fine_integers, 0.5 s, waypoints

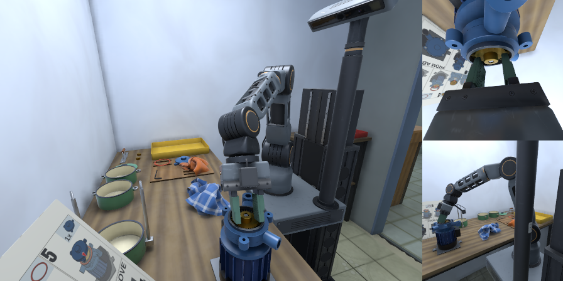R 371 384 186, 7 48 -88, -99 16 0, 34. Base. Camera 510 679 445, -21 -93 -30, -97 23 -2
37098,38447,18570,-17671,20744,4590,3432,0,0,0

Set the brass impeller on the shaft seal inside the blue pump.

37705,35915,20939,-18623,20236,4588,3437,-6,0,-4
